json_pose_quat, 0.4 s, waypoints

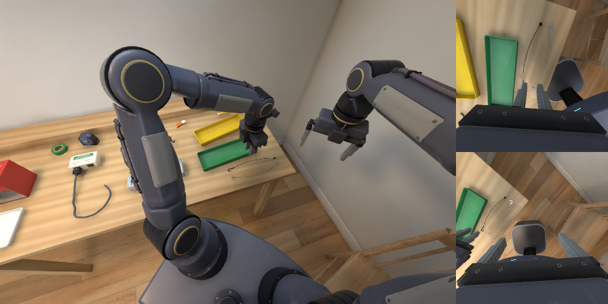R 445 -79 272, 0 0 -100, 0 -100 0, 110. L 432 141 152, 0 1 -100, -58 -82 -1, 20. Camera 38 34 679, 53 27 -81, 46 -89 0
{"right": {"position": [0.445, -0.079, 0.272], "rotation": [0.001, 1.000, 0.000, -0.001], "gripper": 0.110}, "left": {"position": [0.432, 0.141, 0.152], "rotation": [0.004, -0.953, 0.303, 0.001], "gripper": 0.020}}

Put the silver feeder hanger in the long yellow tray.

{"right": {"position": [0.445, -0.078, 0.272], "rotation": [0.000, 1.000, 0.000, -0.001]}, "left": {"position": [0.427, 0.085, 0.085], "rotation": [0.000, -0.927, 0.374, -0.002]}}
